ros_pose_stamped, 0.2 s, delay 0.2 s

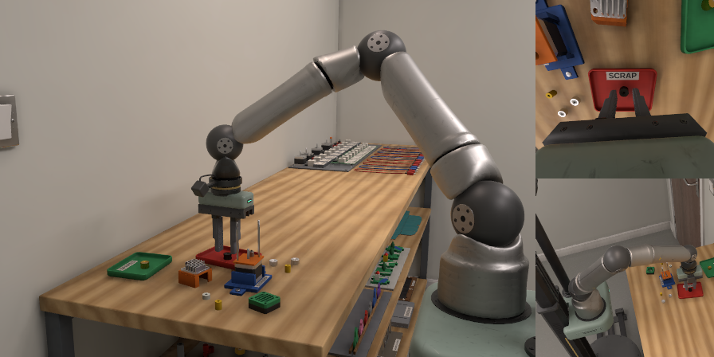R 551 -48 32, 0 0 -100, 100 -10 0, 28. Camera 59 998 414, 35 -92 -20, -93 -36 0
pose: {position: {x: 0.5515, y: -0.0484, z: 0.0315}, orientation: {x: 0.741, y: 0.672, z: -0.002, w: 0.000}}
gripper: {position: 0.0277}

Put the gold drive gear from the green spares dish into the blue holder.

pose: {position: {x: 0.6012, y: -0.0070, z: 0.0590}, orientation: {x: 0.716, y: 0.699, z: -0.001, w: 0.001}}
